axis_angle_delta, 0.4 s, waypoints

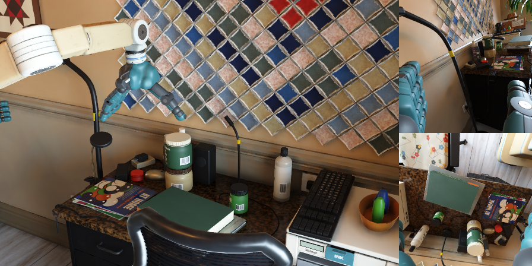R 411 -603 1236, 9 -2 -100, -16 99 -3, 156, tips 0 -123 161, 43 121 166, 14 121 166, -14 121 166, -43 121 166. L 587 352 995, 51 -85 -7, -85 -49 -21, 156, tips 0 97 180, 43 -93 183, 14 -93 183, -14 -93 183, -43 -93 183. Camera -656 -1390 1716, 81 45 -38, 48 -88 -1

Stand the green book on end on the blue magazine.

right position: 2.6 -8.7 -3.8; rotation: -0.30 -0.35 0.89 18.3; thumb: 0.0 0.0 -0.1; index: 0.0 0.1 -0.1; middle: 0.0 0.1 -0.1; ring: 0.0 0.1 -0.1; little: 0.0 0.1 -0.1
left position: 0.0 0.0 0.0; rotation: -0.55 -0.79 0.27 0.1
